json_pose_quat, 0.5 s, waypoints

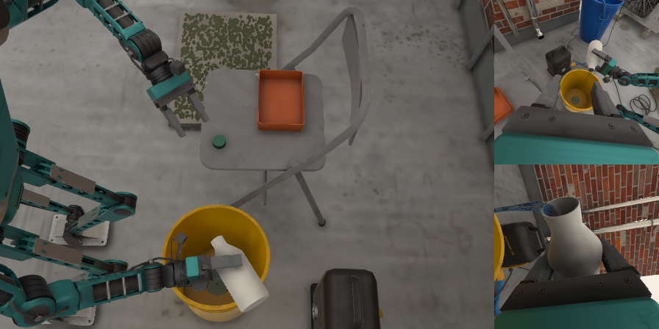R 588 -121 557, 99 17 0, 0 2 100, 80. L 472 157 769, 53 -63 -57, -77 -64 0, 58. Camera 599 -463 1807, 0 45 -89, 100 3 2
{"right": {"position": [0.588, -0.121, 0.557], "rotation": [0.460, 0.451, 0.545, 0.537], "gripper": 0.080}, "left": {"position": [0.472, 0.157, 0.769], "rotation": [0.195, 0.805, -0.374, 0.417], "gripper": 0.058}}

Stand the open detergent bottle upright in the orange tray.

{"right": {"position": [0.588, -0.121, 0.558], "rotation": [0.462, 0.449, 0.544, 0.537], "gripper": 0.070}}
